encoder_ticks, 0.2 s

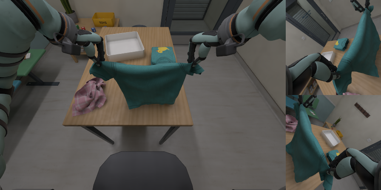R joints 81 75 -40 132 112 -99 83, 432 -157 1083, 0 0 -100, 91 42 1, 0, tips 12 29 105, 18 39 104, 3 39 106. L joints 71 54 -21 130 121 -133 99, 433 138 1084, 0 1 -100, -91 42 0, 0, tips 13 -31 105, 18 -42 105, 3 -40 105. Torso joints 210. Base. Head 0 48. Camera 156 0 1318, 54 0 -84, 0 -100 0
2975,2906,1595,3548,3324,920,2988,0,12,29,105,18,39,104,3,39,106,2851,2659,1809,3529,3422,530,3171,0,13,-31,105,18,-42,105,3,-40,105,210,0,0,2048,2049,2593

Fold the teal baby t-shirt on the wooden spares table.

3006,2919,1603,3552,3372,908,2984,0,17,65,85,14,17,90,5,26,97,2879,2678,1819,3534,3471,528,3179,0,18,-69,83,14,-16,90,5,-28,98,209,0,0,2048,2049,2593
